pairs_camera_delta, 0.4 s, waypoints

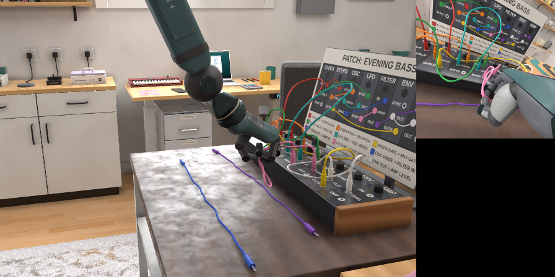R 115 57 916, 4 83 56, 99 3 -12, 0, tips 18 37 105, 20 49 106, 6 45 63. Camera 1188, -1 -96 -28

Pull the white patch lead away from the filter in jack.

position x=+0 y=+2 z=+1 rotation rx=+0.0 ry=+0.0 rz=+0.0 grip=+15 thumb thumb_x=+0 thumb_y=-12 thumb_z=+2 index index_x=-2 index_y=+20 index_z=+1 middle middle_x=+0 middle_y=-1 middle_z=+8
